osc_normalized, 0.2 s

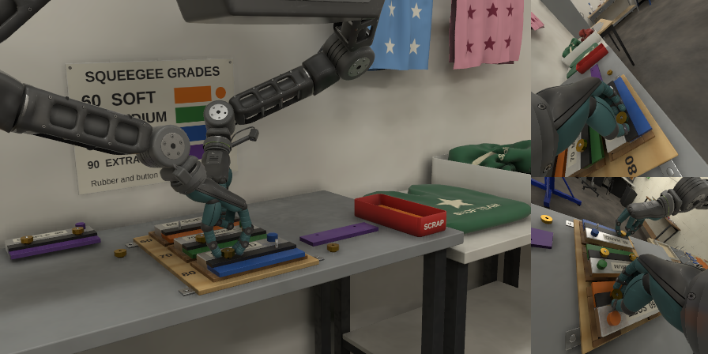R 281 -34 903, 0 0 -100, -74 67 0, 17, tips 14 30 124, 24 63 125, 6 62 124, -10 40 59. L 61 85 902, 0 1 -100, 11 99 1, 26, tips 16 -26 124, 24 -66 125, 7 -67 124, -10 -43 56. Base. Camera -773 578 1236, 80 -56 -21, -58 -82 -3

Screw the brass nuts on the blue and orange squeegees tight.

[0.000, -0.002, 0.000, 0.001, 0.001, -0.439, 0.96, 0.000, 0.000, 0.000, 0.000, 0.000, 0.000, 0.000, 0.000, 0.000, 0.000, 0.003, -0.006, -0.001, 0.005, -0.002, 0.000, -0.005, 0.436, 0.41, -0.007, 0.004, 0.000, 0.000, -0.007, 0.000, 0.000, -0.008, 0.003, 0.000, 0.010, 0.035, 0.000, 0.000, 0.000]
